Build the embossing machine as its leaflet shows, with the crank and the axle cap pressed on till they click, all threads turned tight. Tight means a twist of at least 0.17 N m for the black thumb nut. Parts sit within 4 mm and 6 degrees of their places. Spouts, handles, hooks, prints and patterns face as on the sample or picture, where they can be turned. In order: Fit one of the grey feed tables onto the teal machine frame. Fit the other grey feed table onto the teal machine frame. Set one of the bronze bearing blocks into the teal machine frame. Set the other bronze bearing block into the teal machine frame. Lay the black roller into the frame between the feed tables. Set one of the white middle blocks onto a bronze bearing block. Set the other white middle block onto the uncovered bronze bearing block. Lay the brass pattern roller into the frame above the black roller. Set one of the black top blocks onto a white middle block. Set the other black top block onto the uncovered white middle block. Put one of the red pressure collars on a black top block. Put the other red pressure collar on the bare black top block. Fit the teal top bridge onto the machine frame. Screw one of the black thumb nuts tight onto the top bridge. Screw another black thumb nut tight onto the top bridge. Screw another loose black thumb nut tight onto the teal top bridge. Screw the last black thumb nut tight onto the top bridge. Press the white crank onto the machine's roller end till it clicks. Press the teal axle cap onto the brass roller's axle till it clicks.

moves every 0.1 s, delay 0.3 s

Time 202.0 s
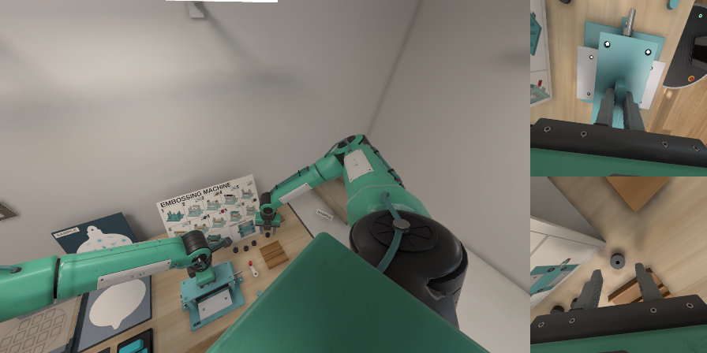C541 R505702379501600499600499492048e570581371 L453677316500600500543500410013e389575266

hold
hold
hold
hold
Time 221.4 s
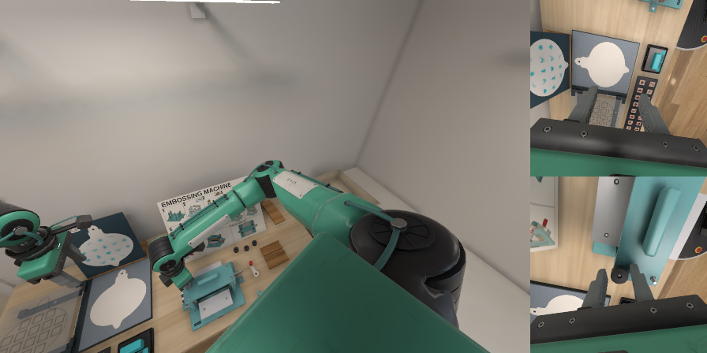C541 R431680315501600500592499461033e505595362 L378631303500600500543500410059e358544217

R502499500500443500500e490484501
R501499499500447500500
R501499499500466500500
R501499499500487500500
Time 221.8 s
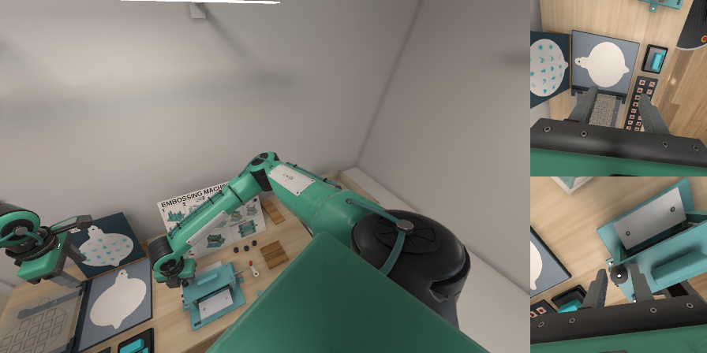C541 R432680315501600500591499542033e502588363 L378631303500600500543500410059e358544217

hold
R501499500500500500467
hold
hold
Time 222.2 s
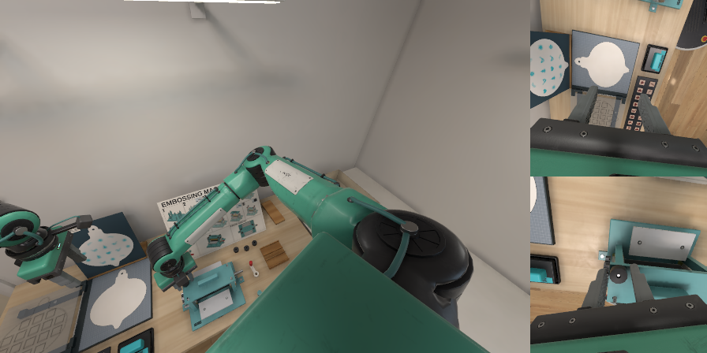C541 R431680315501600500573499568033e500586363 L378631303500600500543500410059e358544217

hold
R501499500500504500500
R501499500500524500500
R501499500500545500500
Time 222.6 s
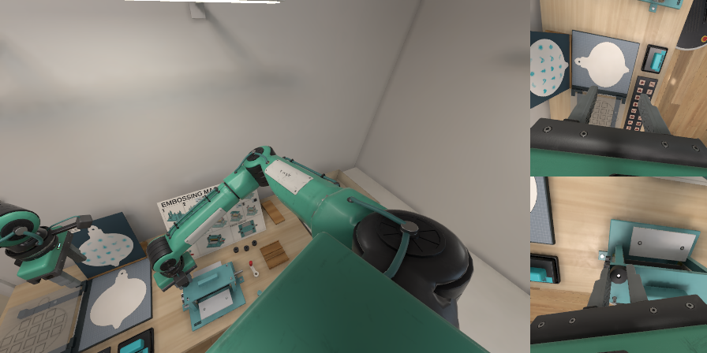C541 R431680315501600500573499568023e500586363 L378631303500600500543500410059e358544217

R501499500500555500500e507513499
R501499500500557500500
R501499500500557500500
R500499500500557500500
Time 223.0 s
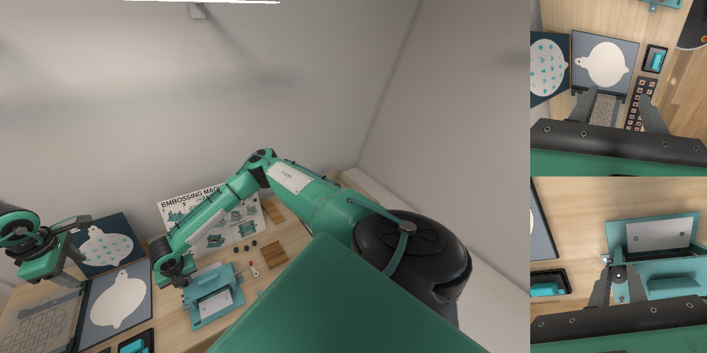C541 R431680315501600500598499521023e503590363 L378631303500600500543500410059e358544217

R500499500500558500500e506515496
R500498500500557500500
R500498500500558500500
R499498500500557500500e506516495
